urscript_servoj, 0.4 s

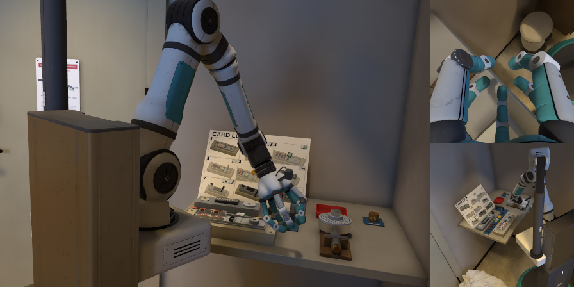R joints -5 14 131 -53 49 -61, 461 -118 116, 5 -60 -80, -27 76 -59, 42, tips 0 -31 146, 27 -9 146, 16 23 146, -16 23 146, -27 -9 146. Torso joints 709. Base. Camera -437 -701 528, 70 69 -19, 71 -70 5
servoj([-0.0805, 0.2516, 2.2828, -0.9212, 0.8496, -1.0628])
rq_move(187)
set_thumb([0.000, -0.031, 0.146])
set_index([0.027, -0.009, 0.146])
set_middle([0.016, 0.023, 0.146])
set_ring([-0.016, 0.023, 0.146])
set_little([-0.027, -0.009, 0.146])
set_torso([0.709])
set_base([0.000, 0.000, 0.0000])

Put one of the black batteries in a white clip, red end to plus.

servoj([-0.2223, 0.2291, 2.2293, -0.6939, 0.7494, -0.9267])
rq_move(183)
set_thumb([0.000, -0.030, 0.146])
set_index([0.029, -0.009, 0.146])
set_middle([0.018, 0.025, 0.146])
set_ring([-0.018, 0.025, 0.146])
set_little([-0.029, -0.009, 0.146])
